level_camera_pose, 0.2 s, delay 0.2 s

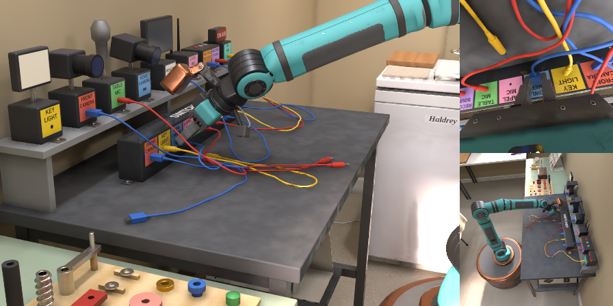R -101 406 1310, -65 71 27, -38 0 -93, 20. Camera 463, 0 32 95, 100 -1 0
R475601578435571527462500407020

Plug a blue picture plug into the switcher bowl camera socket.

R475601577435571527462500407030
